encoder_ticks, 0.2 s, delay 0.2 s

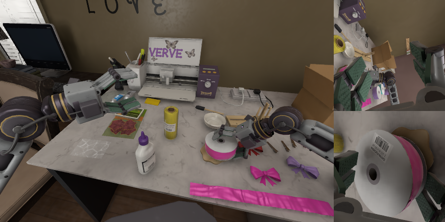R joints -47 69 45 134 -91 66 68, 433 -337 50, 37 42 -83, -55 -62 -56, 105. L joints 33 38 -21 135 -101 45 84, 471 1 328, 37 -93 -1, 0 -1 100, 78. Torso joints 262. Camera 110 -20 512, 78 -17 -60, -21 -98 0
1518,2831,2563,3578,1016,2794,2820,105,2422,2483,1807,3589,896,2557,3003,78,262

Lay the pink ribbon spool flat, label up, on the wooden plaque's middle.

1510,2810,2565,3579,1010,2799,2803,105,2422,2483,1807,3589,896,2557,3003,78,262
